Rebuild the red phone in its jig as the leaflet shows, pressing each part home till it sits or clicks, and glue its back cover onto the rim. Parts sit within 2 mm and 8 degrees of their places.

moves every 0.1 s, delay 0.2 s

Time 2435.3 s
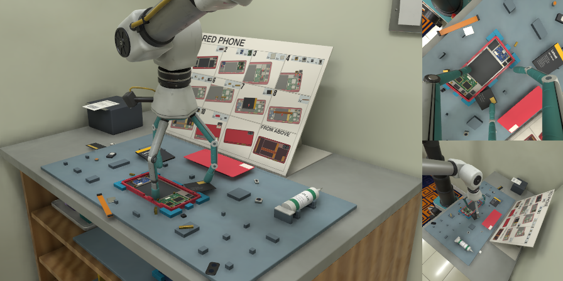C520 R484595448495599513545491589116t500435699i555531700m443532699e515483361

Rt500502501
hold
Rm504500501
hold
Rm504499501
hold
Rt500503500m504498501
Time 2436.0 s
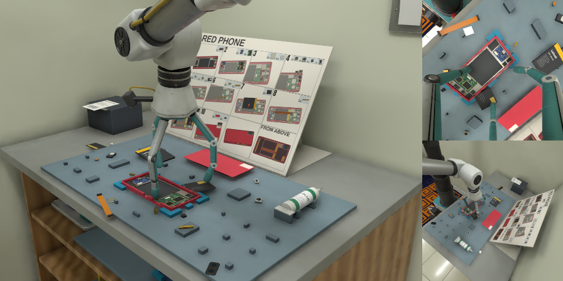C520 R484595448495599513545491589116t500435699i555531700m444534700e515483361

hold
R498507498
R499502497502502500500
R499497496502505499500m504497501
R499496497502505499500
R498496498
Rt500499500m499499500
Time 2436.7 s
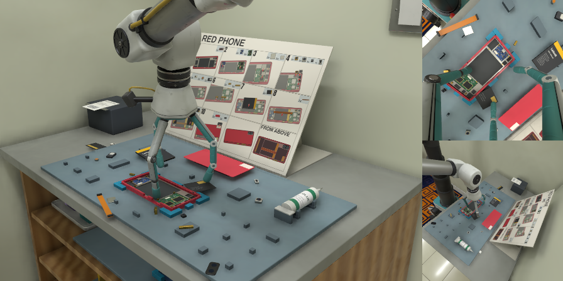C520 R484595448496599514548490587112t500438700i555531700m447532700e515483360

Rt500498500m497501499
hold
hold
R499505499500500501500e500498504
R499509500499500502500
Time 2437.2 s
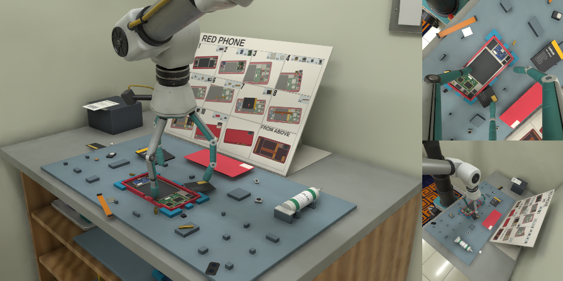C520 R484594448497599515549489586114t500436700i555531700m446532700e515483359

R498510501499497502500
R496508502499495502500
R496507501500494501500
hold
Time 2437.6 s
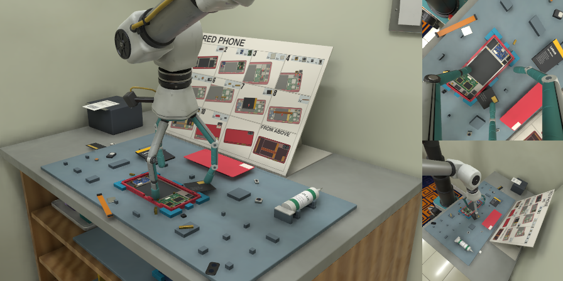C520 R484595448495599514549490587115t500435700i555531700m445531699e515483360

R497507499500498501500t500501500m502502501
Rm503503501
Rm504503501
hold
